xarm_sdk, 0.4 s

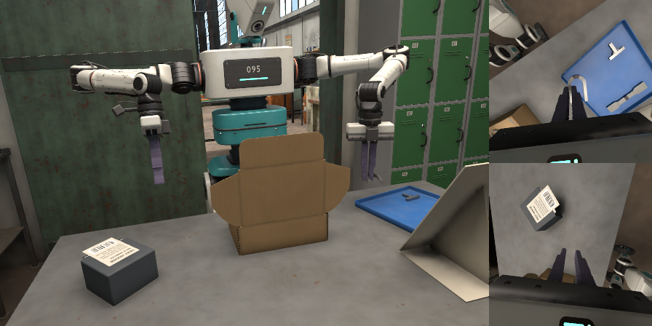R 398 -345 182, 27 0 -96, -96 2 -27, 22. L 413 282 113, 0 0 -100, 37 93 0, 7. Base. Camera 1277 -293 460, -94 20 -28, 23 97 -6
right.set_servo_cartesian([398.5, -344.6, 182.0, -164.5, 0.4, -90.8])
right.set_gripper_position(147)
left.set_servo_cartesian([412.6, 282.0, 113.0, 180.0, 0.0, 158.2])
left.set_gripper_position(47)
base.move(0.0, 0.0, 0.0)

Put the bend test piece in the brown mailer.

right.set_servo_cartesian([398.5, -344.7, 181.9, -164.5, 0.4, -90.8])
left.set_servo_cartesian([387.1, 194.0, 132.2, 180.5, -0.4, 140.2])
left.set_gripper_position(2)
base.move(0.1, 0.0, 0.0)
